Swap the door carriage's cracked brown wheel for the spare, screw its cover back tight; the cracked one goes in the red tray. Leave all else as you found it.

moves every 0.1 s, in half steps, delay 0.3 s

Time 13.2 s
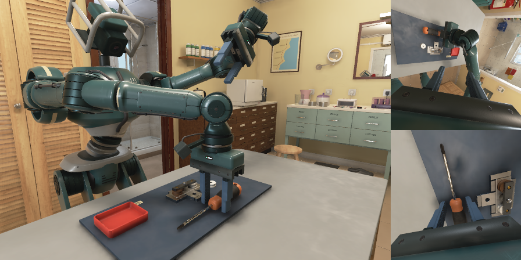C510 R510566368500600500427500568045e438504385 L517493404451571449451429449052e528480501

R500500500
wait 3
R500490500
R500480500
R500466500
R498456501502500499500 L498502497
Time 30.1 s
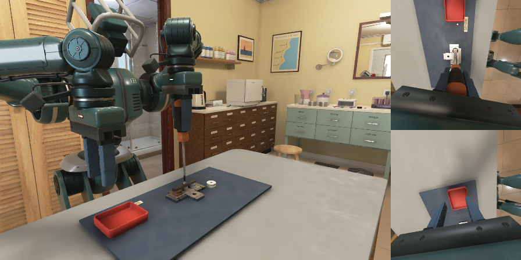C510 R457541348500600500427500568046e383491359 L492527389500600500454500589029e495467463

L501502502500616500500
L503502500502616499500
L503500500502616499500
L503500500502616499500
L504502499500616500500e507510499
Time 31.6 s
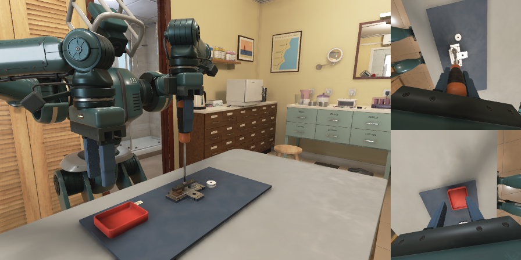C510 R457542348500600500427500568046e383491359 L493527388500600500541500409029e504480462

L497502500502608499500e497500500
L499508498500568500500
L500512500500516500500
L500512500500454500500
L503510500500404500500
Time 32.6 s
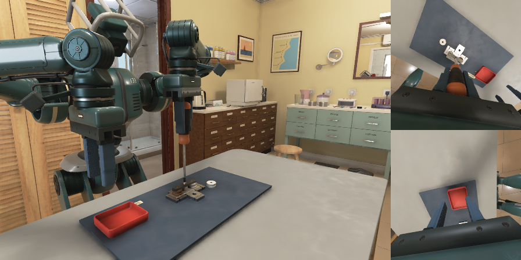C510 R457541348500600500427500568046e383491359 L493528388500600500460500408029e504481462

L501510502500380500500
L500510503498378501500
L500510503498378501500e497482505
L498510501500380500500
L497510500500380500500
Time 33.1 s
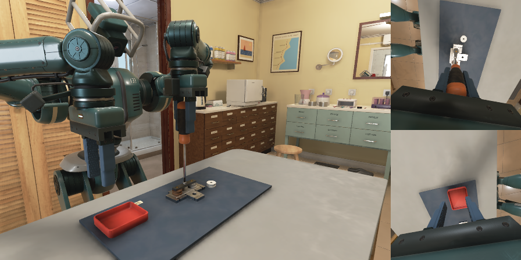C510 R457541348500600500427500568046e383491359 L493528389500600500573500432029e504479463

L497510500500378500500
L497510500498378501500
L497510500498380501500
L499510498501380502500
L498508497501380502500e482484496
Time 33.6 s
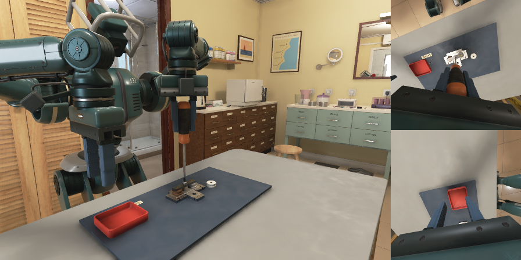C510 R457541348500600500427500568046e383491359 L493528389500600500593500537029e502474464

L498508497500380500500e480480498
L498508497500380500500e482484496
L499508496498378501500e482488496
L499508496498378501500e482488496
L501508494498388501500e482488496
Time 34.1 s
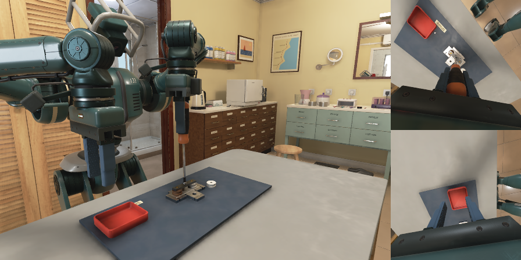C510 R457541348500600500427500568046e383491359 L492528389500600500507500600029e498470464

L500508497500430500500
L500508497500474500500
hold
hold
L500498500
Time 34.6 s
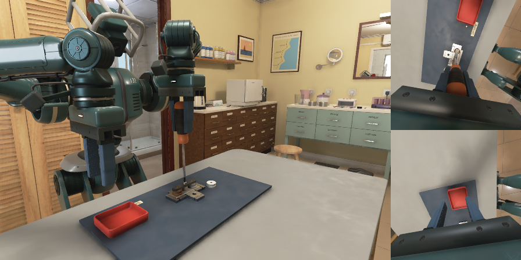C510 R457541348500600500427500568046e383491359 L492528388500600500424500565029e494466463

L500490500500506500500
L500490500500546500500
L500494503500592500500
L501500504502612499500
L502500503502616499500
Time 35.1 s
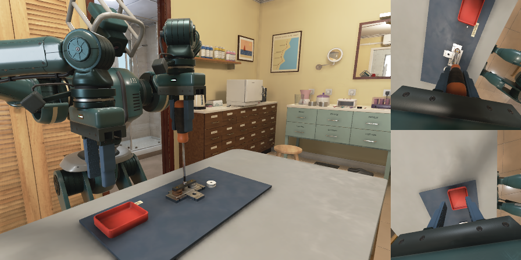C510 R457542348500600500427500568046e383491359 L492527388501600500425500567029e493466463

L502500503502616499500
L502500503500616500500
L502502503502616499500
L503502500502616499500
L503500500500616500500
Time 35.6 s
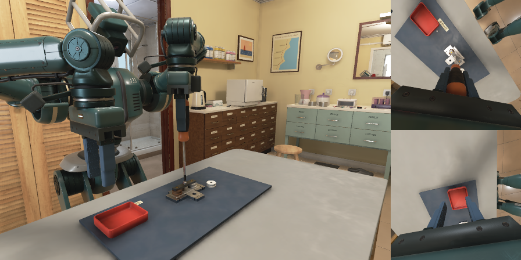C510 R457541348500600500427500568046e383491359 L492527389500600500522500598029e498470464

L503500500500616500500e508510501
L503502500502616499500
L502500499502616499500
L503500498500616500500
L503502498500616500500
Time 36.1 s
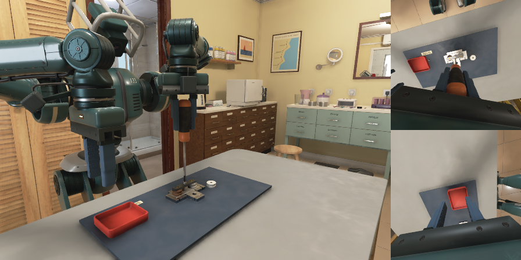C510 R457542348500600500427500568046e383491359 L493527389500600500594500535029e502474464

L500502497502616499500
L500500497502616499500
L500500497500616500500
L500502497500616500500
L498500497502616499500e499506498
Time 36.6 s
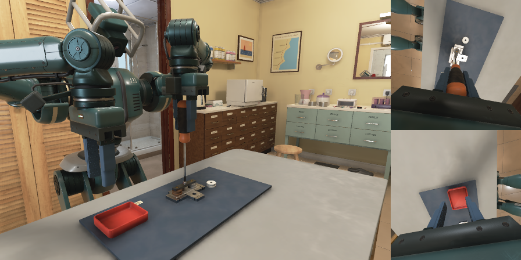C510 R457542348500600500427500568046e383491359 L493527389500600500566500425029e504478463

L496500498502618499500
L496502498500618500500
L499504498500608500500
L499506498500566500500
L500512500500516500500
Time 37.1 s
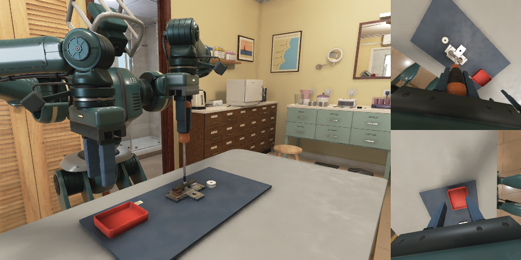C510 R457541348500600500427500568046e383491359 L493528388500600500462500408029e504481461

L500512500500454500500
L503510500500404500500
L503510500501384502500
L502510503501380502500e498488507
L502510503500380500500
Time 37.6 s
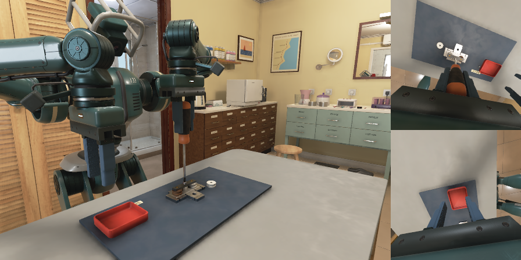C510 R457541348500600500427500568046e383491359 L493528388500600500448500415029e505483461

L501510502500380500500
L501510502500378500500
L500510503500378500500
L500510503498380501500
L500510503498380501500
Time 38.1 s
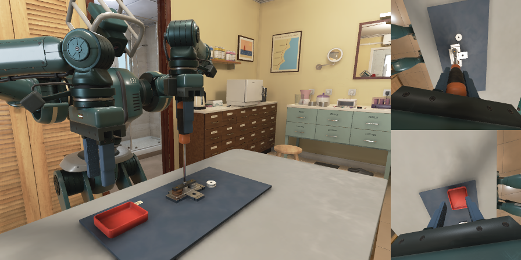C510 R457541348500600500427500568046e383491359 L493528388500600500554500416029e504480462

L498510501500378500500e492484503
L498510501500378500500e490480503
L497510500500380500500
L497510500500380500500
L499510498500380500500
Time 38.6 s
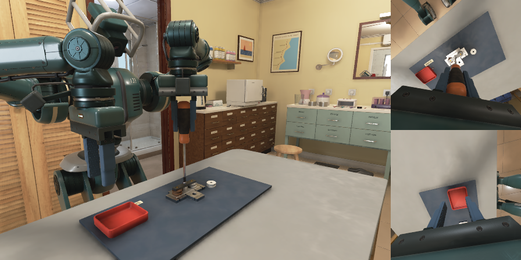C510 R457541348500600500427500568046e383491359 L493528389500600500600500501029e503476464

L499510498498380501500
L499508498498378501500
L499508496501378502500
L499508496501380502500e479484496
L499508496500380500500
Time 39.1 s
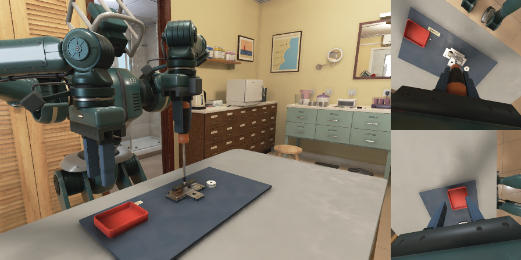C510 R457541348500600500427500568046e383491359 L492528389500600500543500590029e500472464

L499508496498378501500
L500508497498386501500
L500508497500430500500
L500508497500474500500
hold
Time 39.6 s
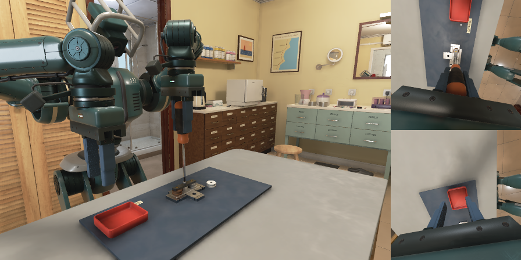C510 R457541348500600500427500568046e383491359 L492528388500600500429500570029e495467463

L500508500
hold
hold
L500498500
L500490500500506500500
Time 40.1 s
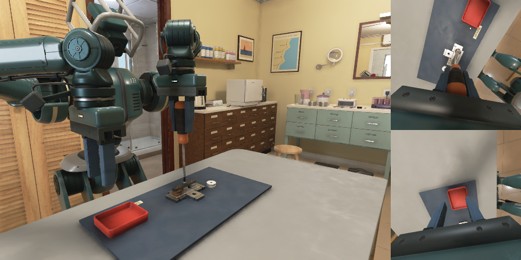C510 R457541348500600500427500568046e383491359 L492528388500600500416500555029e494466463

L500490500500548500500
L500494503500592500500
L501500504502612499500
L501500504502616499500
L501500502502616499500
R500500500 L501500502500616500500
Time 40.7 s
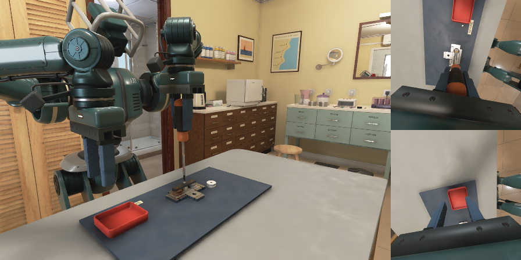C510 R457541348500600500427500568046e383491359 L492527388500600500433500574029e496467463

L502502503500616500500e512510503
L504500502500616497500
L503500500500616497500
L503502500502616499500
L503502500500616500500
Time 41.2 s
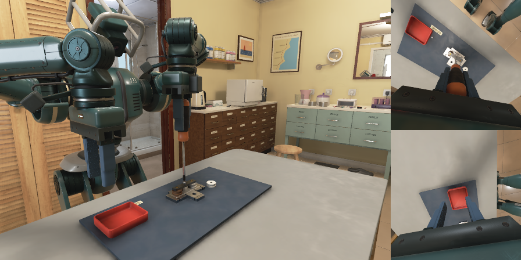C510 R457542348500600500427500568046e383491359 L492527389500600500545500589029e500471464

L503500500500616500500
L502500499502616499500
L502502496502616499500
L502500496502616499500
L500500497500616500500
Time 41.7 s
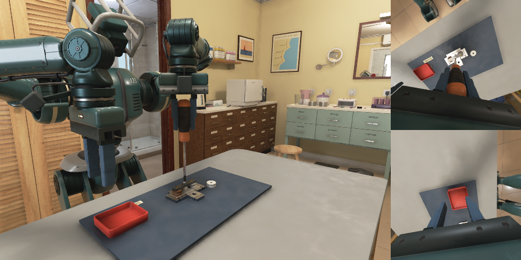C510 R457541348500600500427500568046e383491359 L493527389500600500600500500029e503476464

L500500497500616500500e500506497
L500502497502618499500
L498500497500618497500
L498502497500616500500
L499500498502616499500
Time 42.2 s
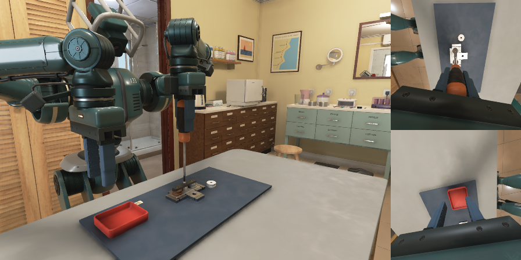C510 R457541348500600500427500568046e383491359 L493527388500600500555500416029e504479462

L497502500502608499500
L497508500500568500500
L500512500500516500500
L501512502500454500500
L503512500501404502500
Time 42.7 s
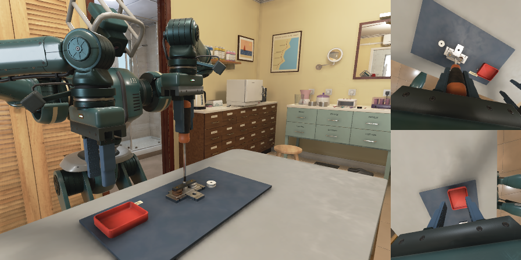C510 R457541348500600500427500568046e383491359 L493527388500600500442500418029e504482461

L503510500501384502500
L501510502500380500500e499488508
L502510503500380500500e500486510
L502510503498380501500e502490506
L501510502498378501500e499488506
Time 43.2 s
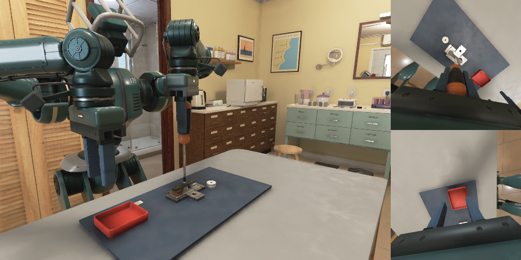C510 R457541348500600500427500568046e383491359 L493528388500600500475500403029e504482461

L501510502500378500500
L500510503500380500500
L498510501500380500500
L498510501498378501500
L498510501498378501500
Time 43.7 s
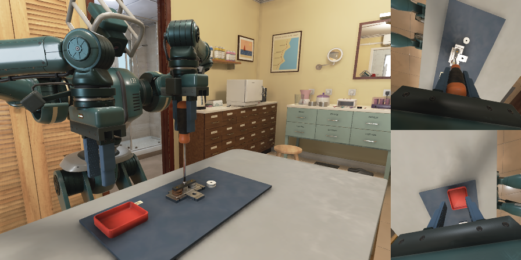C510 R457541348500600500427500568046e383491359 L493528389500600500583500445029e504478463

L499510498501380502500
L499510498501380502500
L497510500500380500500e486480501
L497510500500380500500
L498508497500378500500
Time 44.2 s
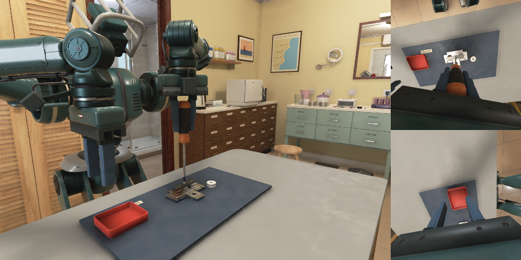C510 R457541348500600500427500568046e383491359 L493528389500600500586500551029e502474464

L499508496500378500500
L499508496498380501500
L500508497498380501500
L502508496498378501500
L502508496500386503500
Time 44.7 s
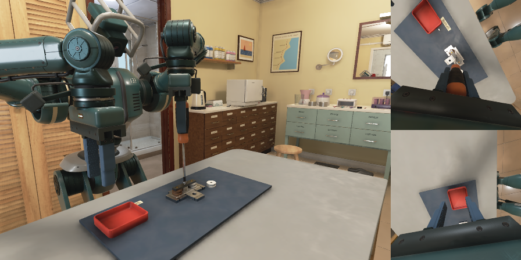C510 R457541348500600500427500568046e383491359 L492528389500600500502500600029e498470464

L500508497500430500500
L499508498500474500500
hold
L502508499
hold
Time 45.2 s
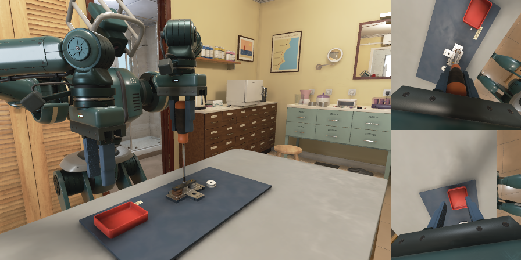C510 R457541348500600500427500568046e383491359 L492528388500600500414500552029e494467463

L500498500
L500490500500506500500
L500490500500548500500e501498502
L500494503500592500500
L501500504502612499500
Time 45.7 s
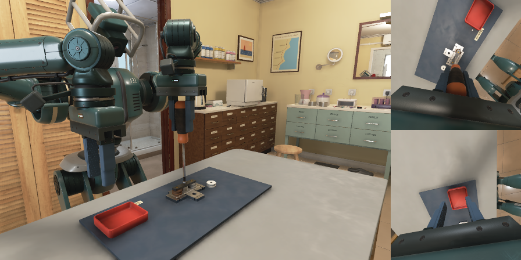C510 R457541348500600500427500568046e383491359 L492528388500600500412500548029e494467463

L501500504502616499500
L500500503502616499500
L501500502500616500500
L502502503502616499500
L504502502500616497500
